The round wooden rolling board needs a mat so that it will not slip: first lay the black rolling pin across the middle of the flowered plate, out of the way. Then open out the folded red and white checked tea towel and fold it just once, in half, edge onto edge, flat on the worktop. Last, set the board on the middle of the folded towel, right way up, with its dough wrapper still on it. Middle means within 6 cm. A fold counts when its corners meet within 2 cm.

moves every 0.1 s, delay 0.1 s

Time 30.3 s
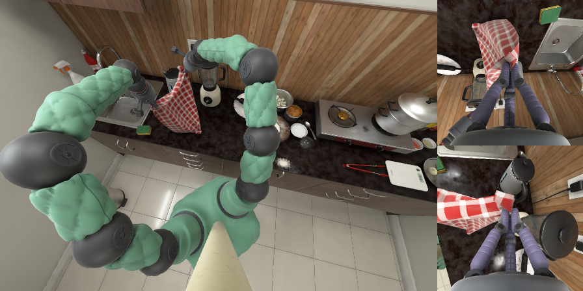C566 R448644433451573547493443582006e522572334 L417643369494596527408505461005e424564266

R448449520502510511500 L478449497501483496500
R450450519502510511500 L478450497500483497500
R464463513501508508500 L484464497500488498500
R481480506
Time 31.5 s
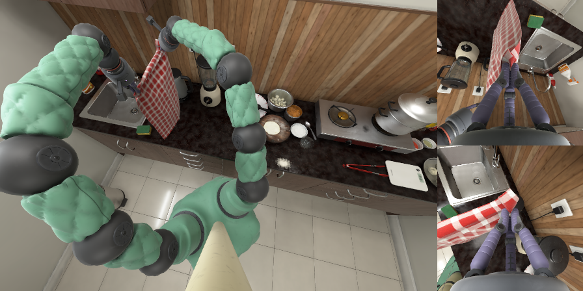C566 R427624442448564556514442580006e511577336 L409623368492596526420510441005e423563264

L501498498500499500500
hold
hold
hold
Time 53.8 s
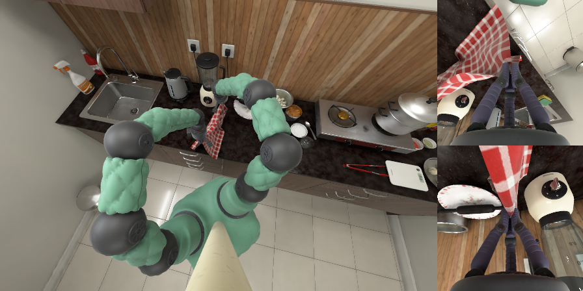C566 R507696415510591540401512498006e533589327 L470696343500600502454501411005e445578281

R522459450491524510500 L465460492502525501500
R523462448490525510500 L465463493502526501500
R521467445488525509500 L466467493502526502500
R518471443487525508500 L468471494502526502500
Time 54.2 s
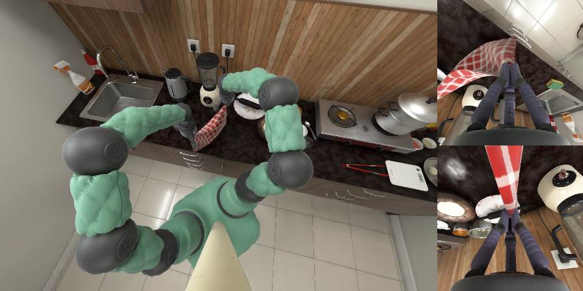C566 R515683398508596527403501525006e541577314 L458683342500600505430503429005e438569271

R515477440486526507500 L471477494502525502500
R512482438485526505500 L474482494502525502500
R508488436483525504500 L477488494501524502500
R505492433482525503500 L480492494501524502500
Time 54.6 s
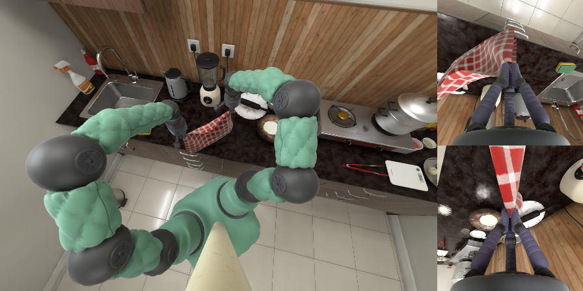C566 R519676378507599508415501553005e545571304 L449677340499600507412503454005e432566265

R503497431480524502500 L482496495501524502500
R501499430480525502500 L483499495501524502500
R500500429479524501500 L483500494501524502500
R500500429479524501500 L484501494501523503500
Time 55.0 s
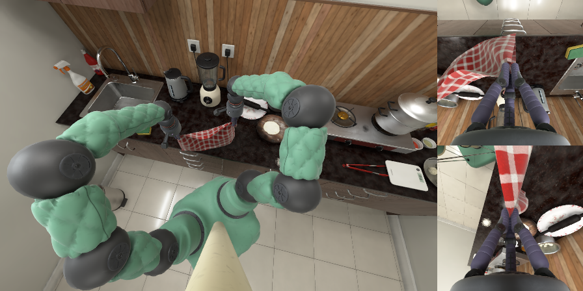C566 R520676355503599484434514574005e548568297 L443676339499600508402501481005e429565263

R499501429479524501500 L484501495501523503500
R499502431479524501500 L485503495501523503500
R498509439481522501500 L487510496501521502500
R498518449482518501500 L490518497501517501500
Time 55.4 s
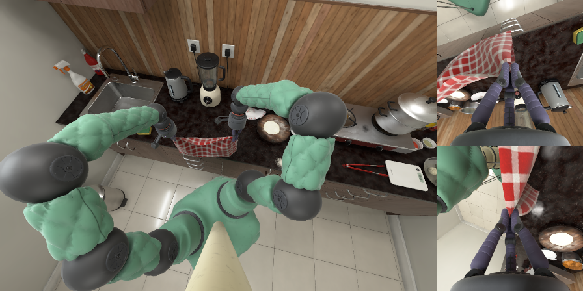C566 R520678330493591459458534584005e550567292 L437679338499599510401498511005e426565262

R497532463484513500500 L493532499501513501500
R497539475486509500500 L497540501500509501500
R498531487491505500500 L499532501
R500516494496502500500
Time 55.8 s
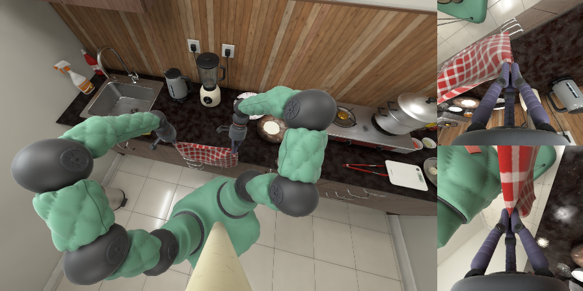C566 R519690321488584447466547582005e549572300 L436690338499600510402497521005e425570268

hold
R500498496 L501498496
hold
hold
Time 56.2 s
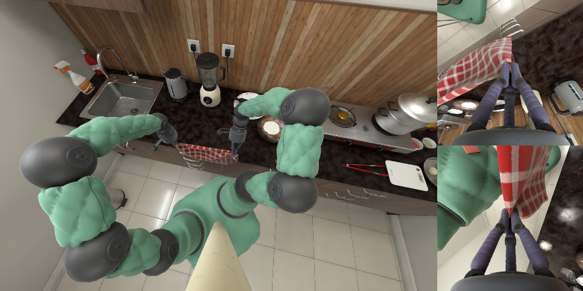C566 R519691321488584447467547582005e549573301 L436691338499599510402497521005e425571269

hold
R500499500 L499499500
hold
R500499499
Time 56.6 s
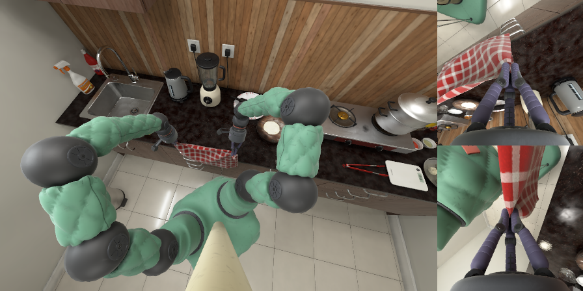C566 R519691321488584447467547582005e549573301 L436691338499599510402497521005e425571269

hold
hold
hold
hold
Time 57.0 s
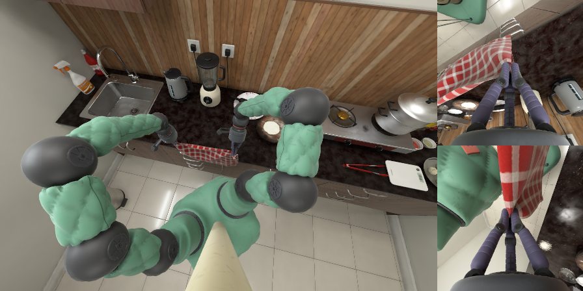C566 R519691322488584447467547582005e549573302 L436691338499599510402497521005e425571269

L500498499
hold
hold
hold
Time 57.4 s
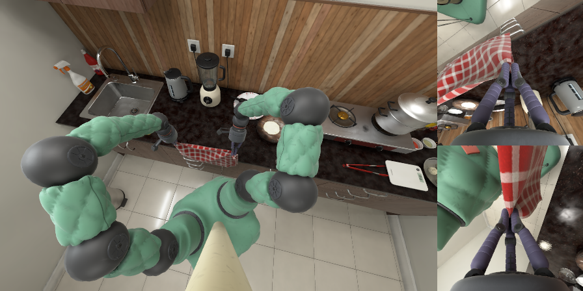C566 R519691322488584447467547582005e549573302 L436691338499599510402497521005e425571269

hold
hold
hold
hold
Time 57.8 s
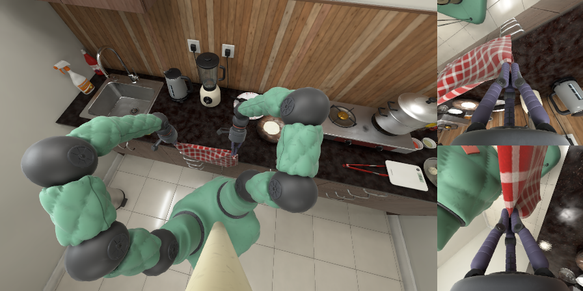C566 R519691322488584447467547582005e549573302 L436691338499599510402497521005e425571269

hold
hold
hold
hold
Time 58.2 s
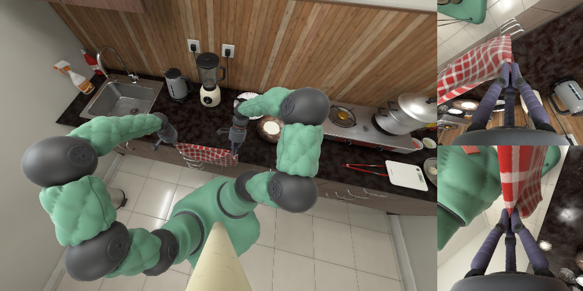C566 R519691322488584447467547582005e549573302 L436691338499599510402497521005e425571269

hold
hold
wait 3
R503503514507500498500 L503503514502501500500
R506507529515500496500 L507507530503501500500
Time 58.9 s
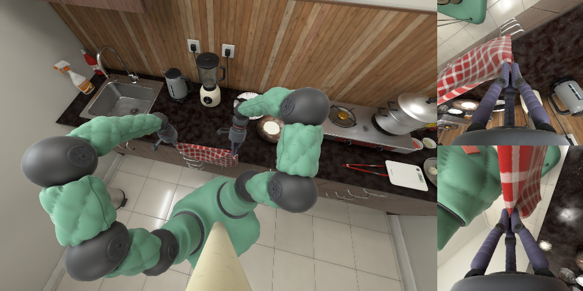C566 R519691323488585448467546582005e549573302 L436691339499599511402497521005e425571270

R509510542521500495500 L510510543504500500500
R510511545523500495500 L510511546504500500500
R510511545523500495500 L510510546505500500500
R510511543523500495500 L510510545506500501500
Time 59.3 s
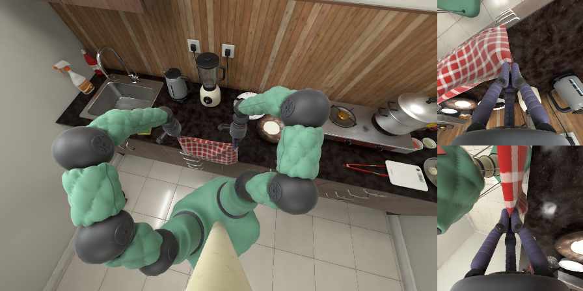C566 R523696338494595471469526591005e549573300 L440696355499599514402496521005e428579280

R509512543521500496500 L510511545506500501500
R509515544519500496500 L510514545507500501500
R510518545515500497500 L510517545508500500500
R510520544511500497500 L510520545509500500500
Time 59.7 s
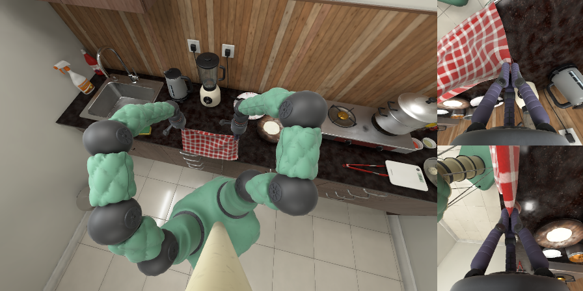C566 R526702356499600494470505595005e548576302 L444702373498597522402493521005e432588290

R510522544508500498500 L510522544510500500500
R510525544 L510525543511500501500
R510528543 L510526543512500501500
R510529542 L510528542512500501500
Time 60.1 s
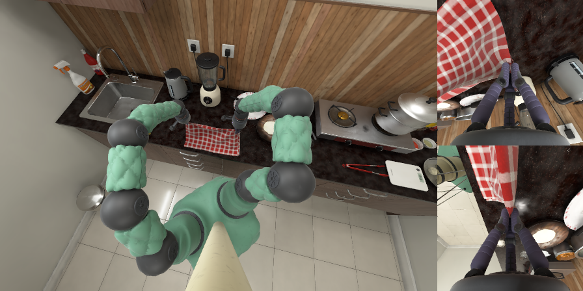C566 R530710369500600499470501595005e547584314 L447710387497595532402490520005e436599298

R509530540 L509529540512500501500
R509531538 L509530537512500501500
R508532535 L508532533511500501500
R508533532 L507533531510500501500e511546516
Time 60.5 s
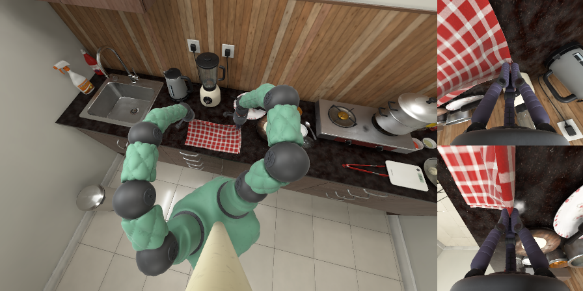C566 R533723385500600499470501595005e547595326 L451723402496589545403486518005e440614304

R507535529 L506534528510500500500e509547516
R506535527 L505534527509500500500e509548512
R505533524 L505533524509500500500
R505530522 L505530522508500501500
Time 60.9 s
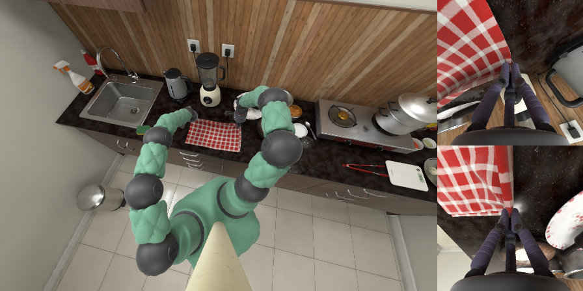C566 R535734393500600499470501595005e546607336 L452734410496585552403485517005e443629308

R505526519 L504525519507500501500
R504522517501500500510 L504521516506500501510
R502513510501500500508 L502511510504500500509
R501505504501500500520 L501502504502500500521
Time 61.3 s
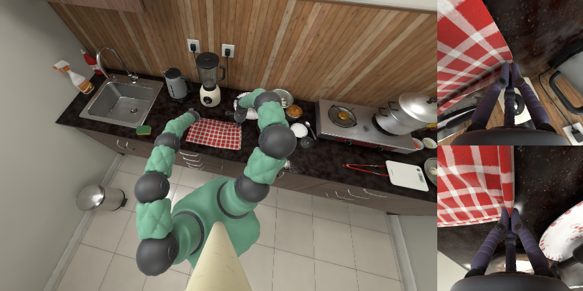C566 R536743400500600499470501595005e546616341 L454742417495581558403483516009e446643309

R500500499 L500493500
L500491498
hold
hold
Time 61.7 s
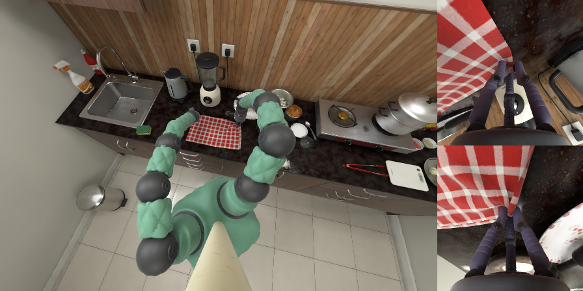C566 R536743400500600500470500595018e546617342 L454740418495581558403483516026e447642309

hold
hold
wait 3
L500497497
R500497498 L500497496
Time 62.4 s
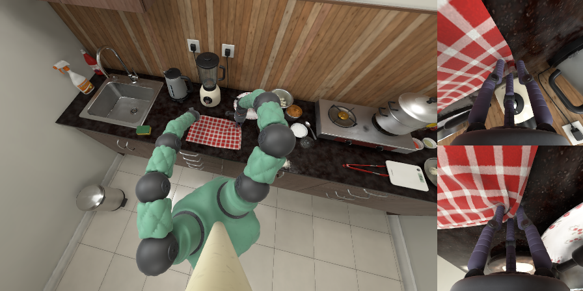C566 R536743400500600500470500595025e546617341 L454740417495581558403483516026e447641309

L500496495
hold
R500498498
hold
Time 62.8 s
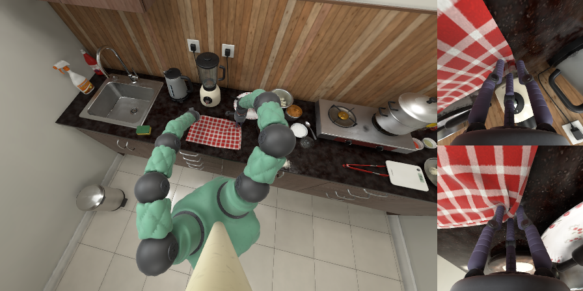C566 R537743400500600500470500595025e546617341 L454740417495581558403483516026e446641309

hold
R500499500507500498500 L500499500502500500500
R501499502514500496500 L501500503503500500500
R501497504520500496500 L502499506504500500500
R501495508521500496500 L503498508504500500500
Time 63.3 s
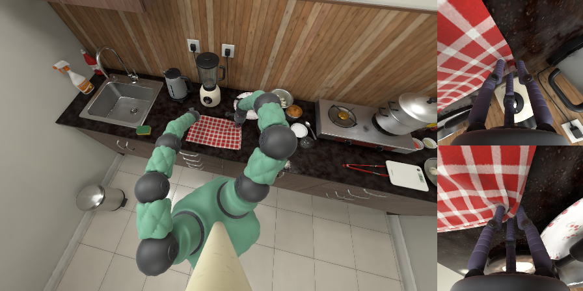C566 R537743401503599513470489595025e546615337 L454740418495580560403482516026e447643309

R501494510521500496500 L503497511504500500500
R502495512519500496500 L503498513504500501500
R502496512514500497500 L503498514
R502497512 L503498512
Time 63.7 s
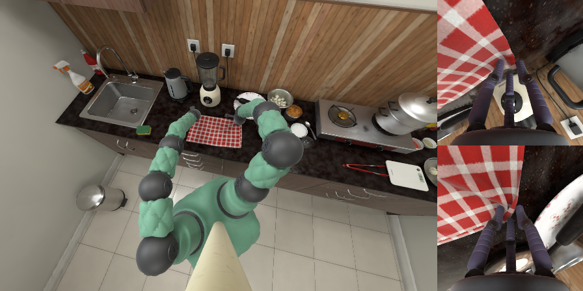C566 R538742406508594534469470590025e544618328 L455740423495577564403481515026e449648310

R502497508 L502498508
hold
R500498500
hold
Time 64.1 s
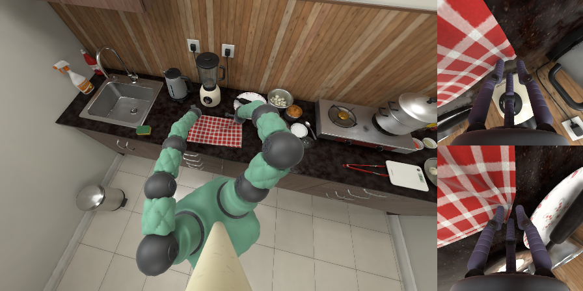C566 R538742408508593536468468589025e543619328 L456740426495577564403481515026e450650310

hold
hold
L500498497
R501491498 L501491496500500499500
R502479497 L502478495500499499500
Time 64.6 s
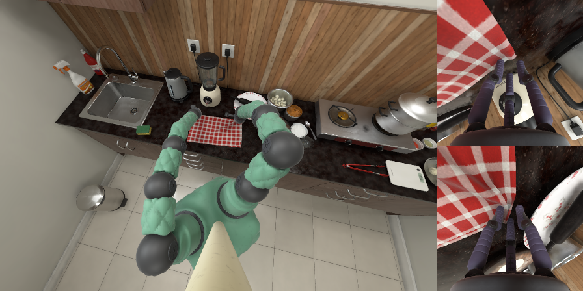C566 R538742408508593536468468589025e543619328 L456740426495577564403481515026e450649310

R508470492502499501504 L510470491498496495503
R518470485504498503500 L523470484494492490500
R529477477505496505508 L537478475490488485508
R537481473506495506500 L547482471488485482500
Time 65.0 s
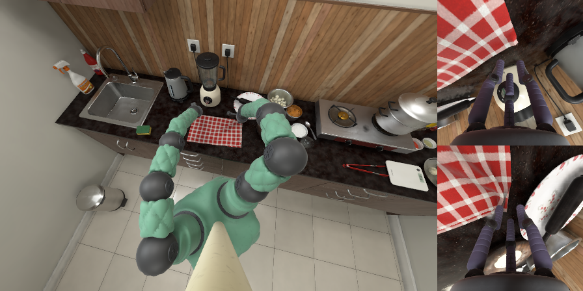C566 R545732403503591541467463587033e548610323 L465731421499582558400494506029e451638311

R540483471507495506505 L550485469487484480512
R540484471507495506500 L551486468487484479500
R540484470507495506504 L550485468487484479504
R540484470507495506500 L551485468486483479500
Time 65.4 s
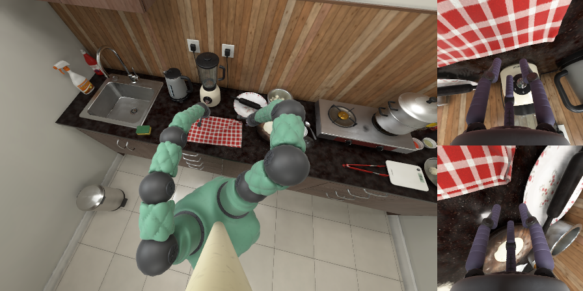C566 R559727393494587548465453581042e558599319 L482726410509589546403518485042e456627310

R540485470507495506505 L551486469486483479504
R539486470507496506500 L552486469487483478500
R539488471507495506504 L552489470487484478505
R539490472506495506500 L552491471487484478500
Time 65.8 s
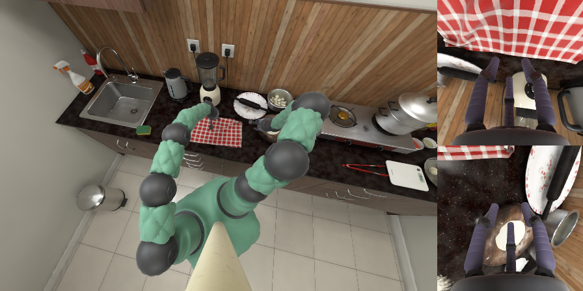C566 R573722384485582555464443574050e570592317 L500722400524591535415537462051e461620309

R540494473506495506500 L552495473487484478500
R540498475507495506500e528509489 L552498475487484478500
R540501476507495506500e530515490 L553501476488484478500
R541503477507495506500e531521491 L553503478489484477500
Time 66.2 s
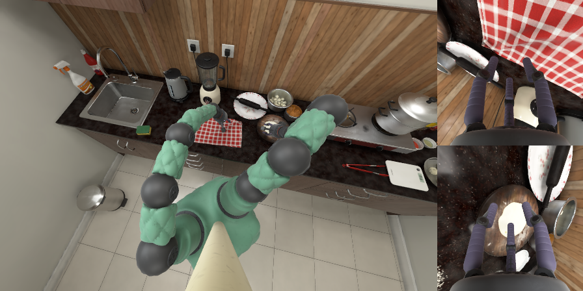C566 R588723376475576560464435567050e581594313 L518722392541587528436549440051e465620308

R541507478507496506500 L552507478489484477500
R541508479507496505500 L552508479489483477500
R541509480507495505500 L552509480489483477500
R541509479507495505500 L552511480489483477500
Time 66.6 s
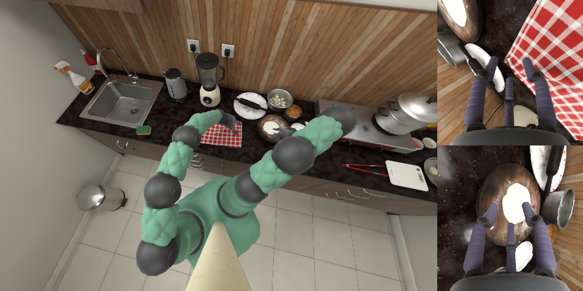C566 R600725369468570564465428560050e592602310 L534725386555579526460553425051e470624306

R542510479507495506500 L552511481489484477500
R541510479507496506500 L552510481489484477500
R541510480507495506500 L552510481489484477500
R541509480507495506500 L552510481489483477500
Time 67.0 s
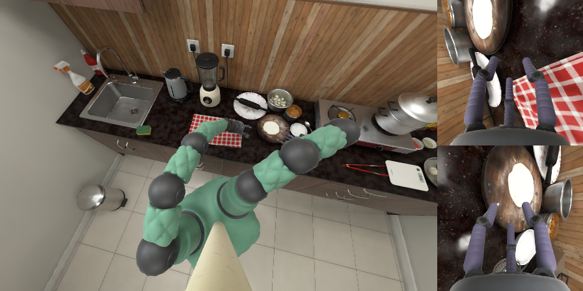C566 R615729363459561567468421552050e602614306 L552729380570566529490548413051e477632303

R533507483506496504500 L542508484492486481500
R519504489 L525504490
R506500495 L508501495499497495500
R500498498
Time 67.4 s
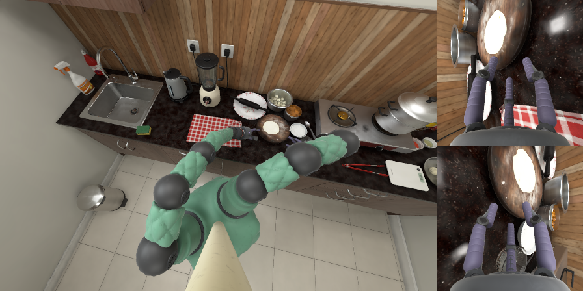C566 R623732359454556569469417547050e607622303 L563732376576556533509542409051e481640299

R500498499500500500500
hold
L501498499500500500500
hold
